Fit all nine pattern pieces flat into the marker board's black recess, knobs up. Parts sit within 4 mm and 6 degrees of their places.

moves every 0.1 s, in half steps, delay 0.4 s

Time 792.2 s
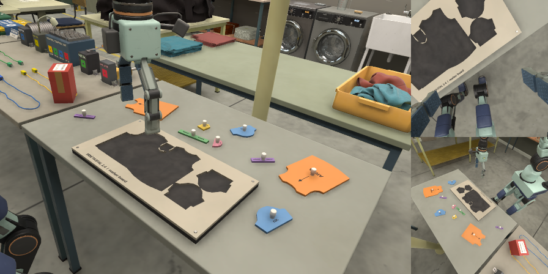C531 R471571383501600500549500413138e401447381

hold
B501498502
B504494506
B509489513
B513483520
B517478525
B520473530
B523470534
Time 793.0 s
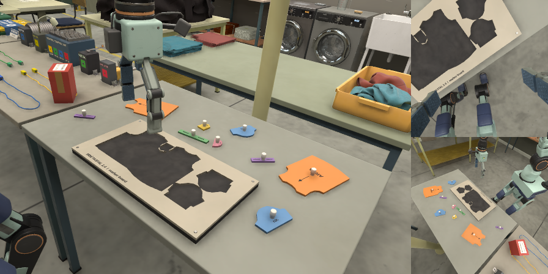C531 R472570384501600500550500413138e402447381

B525468537
B527466540
B527465541
B527465541
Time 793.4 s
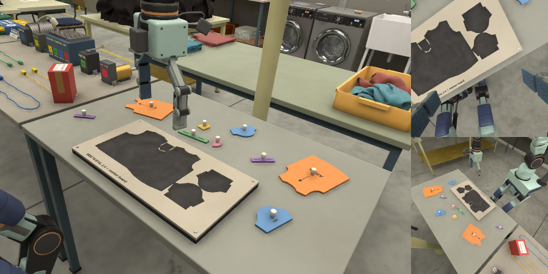C531 R483570388501600500557500418138e412447380

B526467539
B525468537
B523471533
B520474529
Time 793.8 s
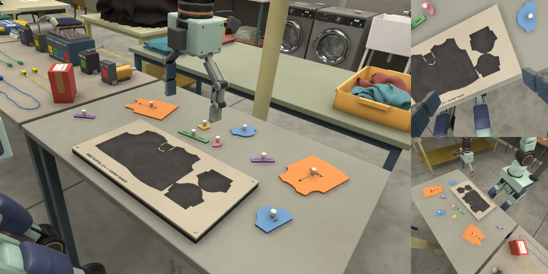C531 R498571397501600500566500425138e428447380

B516479525
B512483520
B508489513
B504495506
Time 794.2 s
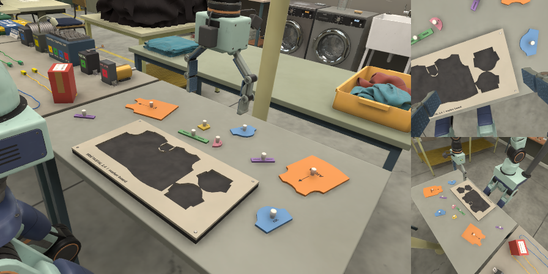C531 R511571406500600500574500432138e443447382

hold
hold
hold
hold
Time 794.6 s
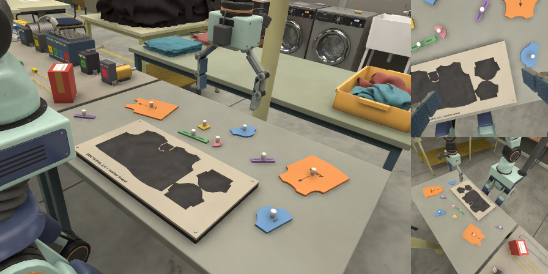C531 R516571411500600500577500436138e451447384

R497502506500496500460
R491506513500492500460
R480514531500482500460
R471520547500474500460
R465524557500468500460
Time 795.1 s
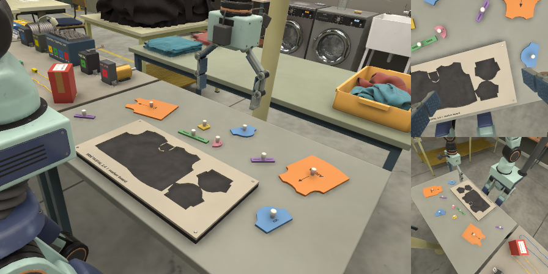C531 R516571411501600500577500436138e451447384

R461528564500464500460
R460528566500462500460
R460528566500462500474
R460528566500460500500
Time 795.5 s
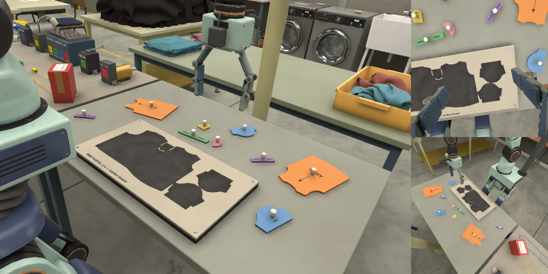C531 R512573417500600500584500446105e452447386

R460528566500462500500
R458528567501462501500
R460528566501462501500
R460528566501462499500
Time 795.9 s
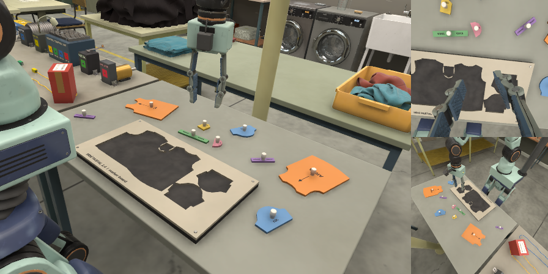C531 R503579431500600500596500472050e453449392

R460528566501462499500
R458528567500462500500
R461528567501462501500
R460530566501462501500
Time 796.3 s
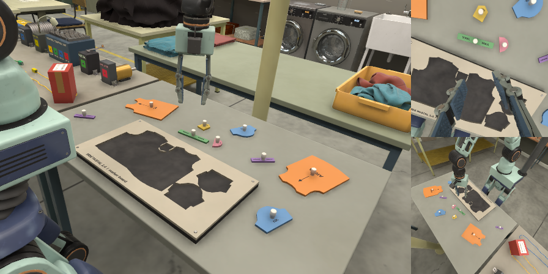C531 R495585446500600500600500501050e454453399

R460528566500462500500
R460528566501460499500
R458528567503460500500
R460528566501462501500
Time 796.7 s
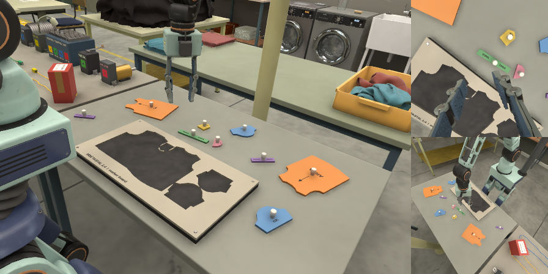C531 R486592460500600500596500529050e455458408

R460528566500462500500
R460528566500464500500
R458528567501462499500
R460530566501462499500
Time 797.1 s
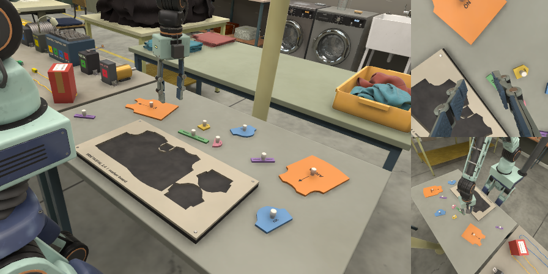C531 R477598475500600500583500556050e456465417

R460528566501462501500
R461528564501464501500
R465528560501466499500
R471526547501472499500
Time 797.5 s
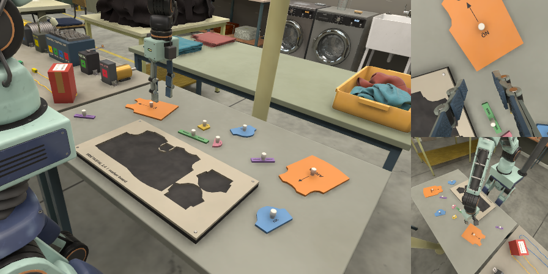C531 R468604489500600500563500577050e455474427

R481522534501480501500
R490514518501490501500
R496508507
hold
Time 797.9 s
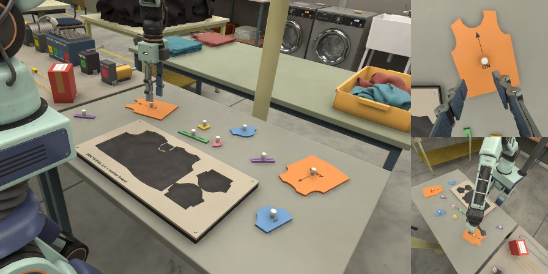C531 R460610503501600499540500592050e453485436

hold
hold
R500520500500500500476
R500538503
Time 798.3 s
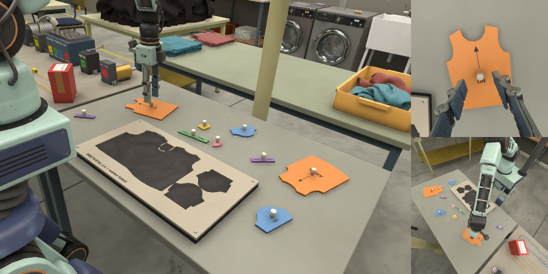C531 R457614508500600500531500595050e453490439

R500538503
R499524501
R500510500503500500500
hold
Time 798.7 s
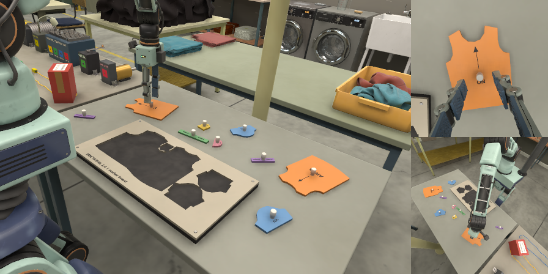C531 R457615508500600500531500595050e453491439

hold
R500500500500500500474
hold
hold
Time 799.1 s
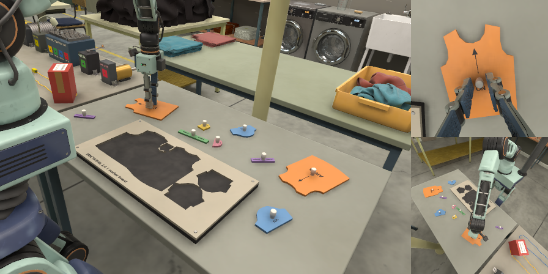C531 R457621508500600500531500595026e453495441

hold
hold
hold
hold
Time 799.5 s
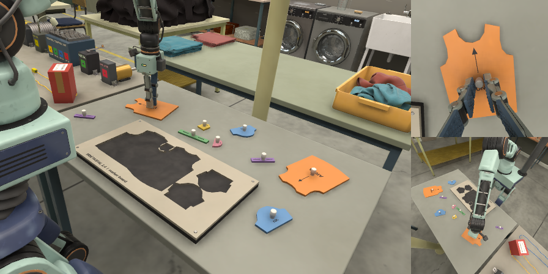C531 R457621508500600501531499595014e453494441

hold
R500488500
R499476499
R498454493500506500500
R499440483500512500500
R501440469499522499500
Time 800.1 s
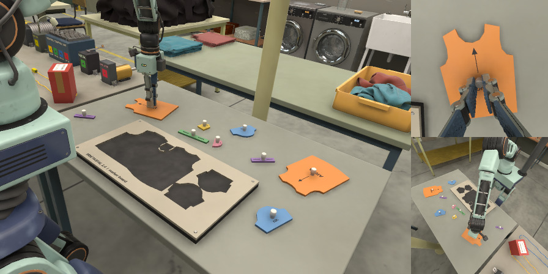C531 R457621508500600501531499595013e453494441

R502454459499530499500
R500474452499536499500
R501490448499538499500
R500500446500538497500
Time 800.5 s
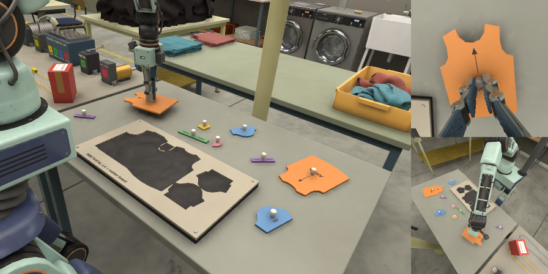C531 R456613507500600501535499593013e452487438

R500500446500538497500
R499498448499538499500
R500498449499538499500
R499500448499538499500
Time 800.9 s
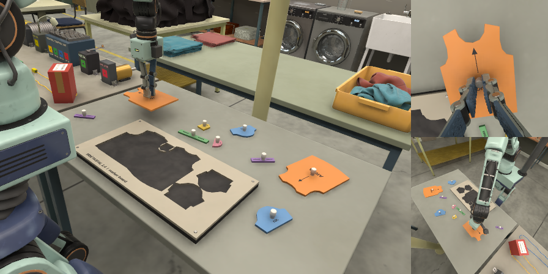C531 R457606497502600501558499582013e450477432

R500500446499538499500
R501498448499538499500
R500498446499538499500
R498498445499538499500
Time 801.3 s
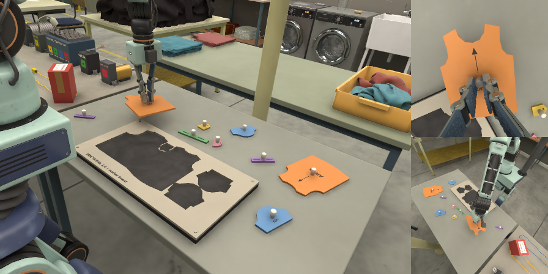C531 R457606485503600500579497562013e446470428

R500498446499538499500
R501500448499538499500
R500500446496538499500
R499498448496538499500
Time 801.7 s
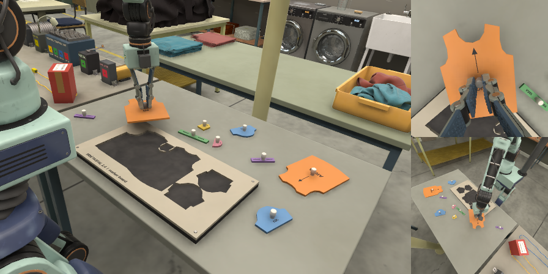C531 R457607474504600499593497536013e443465425

R499498448499540499500
R499500448499538499500
R500502446497538500500
R500506446497538500500
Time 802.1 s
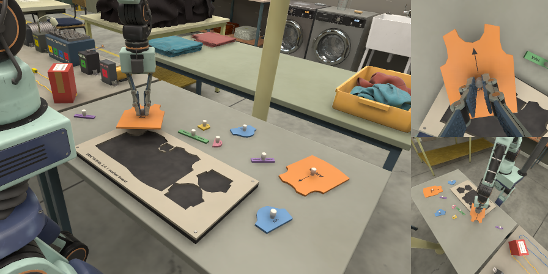C531 R457607462504600497600496508013e440461422

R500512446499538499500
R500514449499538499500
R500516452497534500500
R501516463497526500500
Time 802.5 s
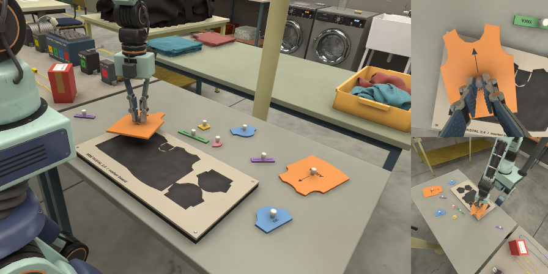C531 R456607451503600495598496479013e438458419

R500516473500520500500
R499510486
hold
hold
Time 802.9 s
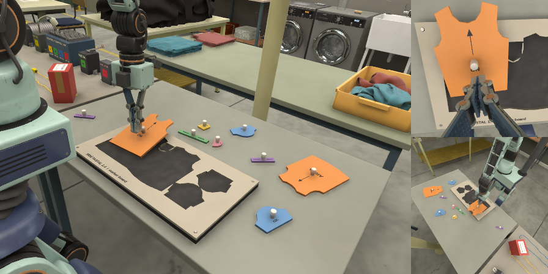C531 R456610439502600493588495453000e438458419

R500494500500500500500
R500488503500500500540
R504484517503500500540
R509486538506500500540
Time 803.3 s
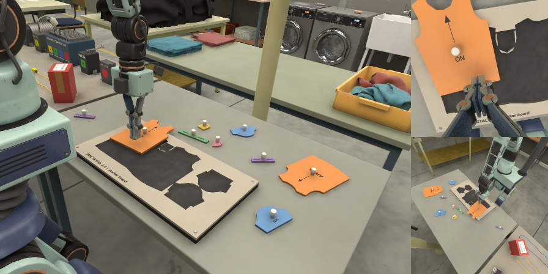C531 R457612436501600493583495445000e439459419

R513492557507502501538
R516500566509502502500
R514504556
R509504535504500501500
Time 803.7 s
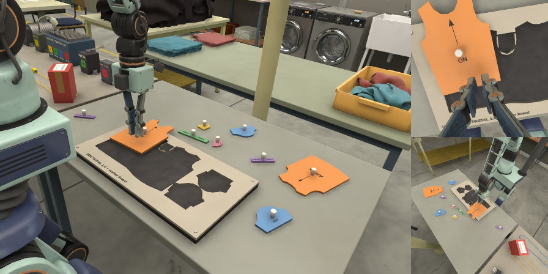C531 R457609438501600494583496445018e439457418

R501502517
R502500504503500500500
hold
hold
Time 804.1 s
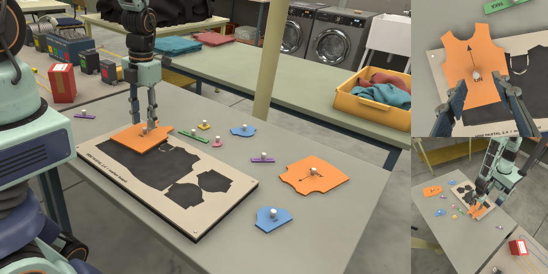C531 R460609450500600499583499444050e441459419

R499518499500500500476
R499536499
R500536500
R500522500
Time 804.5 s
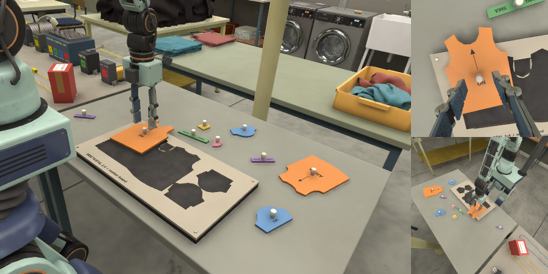C531 R460609452500600500583500444050e442460420

R500510500
R500504500
hold
R500500500500500500475
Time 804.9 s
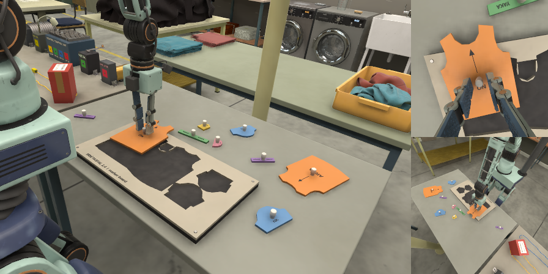C531 R460616452500600500583500444026e444464423

hold
hold
hold
hold
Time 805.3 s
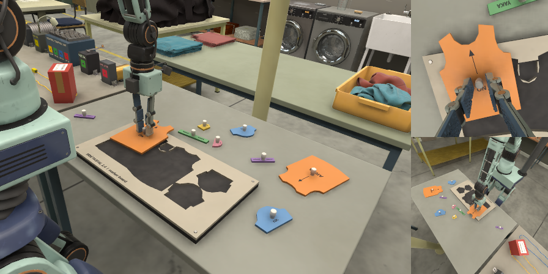C531 R460616452500600500583500444025e444465424

hold
hold
hold
R500492500
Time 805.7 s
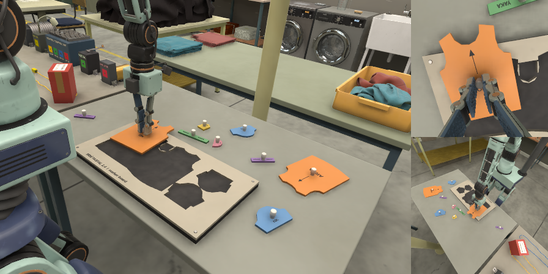C531 R460617452500600500583500444013e444465424

R499484499
R496472486499504499500
R493466472496506499500
R489476452493508499500
R485492441490512499500
R487504445492510500500
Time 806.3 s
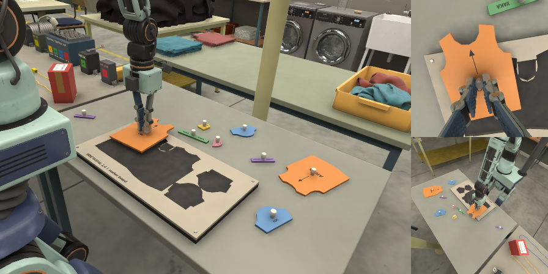C531 R460614451500600500583500444013e444464423

R491510457493508499500
R494510473
R495506490497502500500
hold
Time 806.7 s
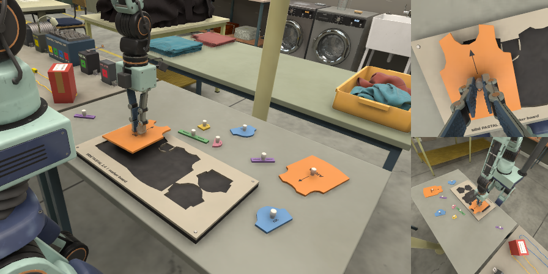C531 R458611441501600495578496438013e439459419

hold
hold
R500506500
R500514500
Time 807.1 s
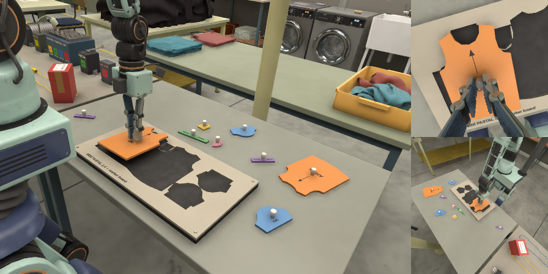C531 R456612436501600492577494436013e438459420

R500516500
R500512500
R500506503
R499500504
R499498504
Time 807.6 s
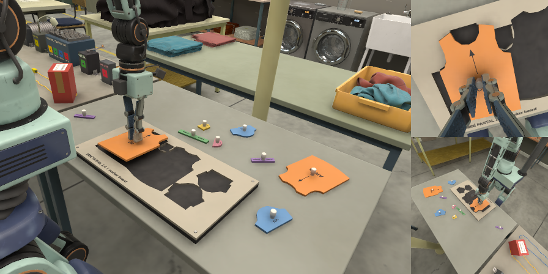C531 R456614436501600492577494436013e439460421

R500500503501500499500
R501504501506500500500
R501506501507500501500
R503508500510500501500
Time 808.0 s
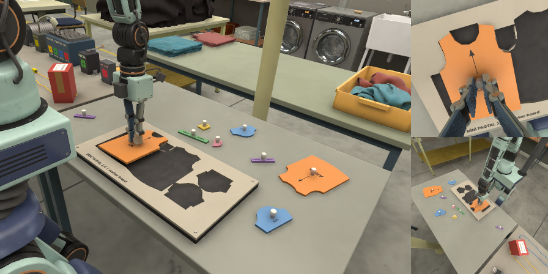C531 R456616437501600492577494436013e440462423

R500508500511500502500
R500506500
R501502501503500500500
hold
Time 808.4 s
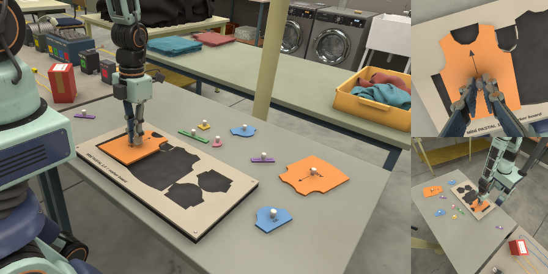C531 R456617436501600495577496436013e441462422

R501500501
hold
hold
R500500500500500500510
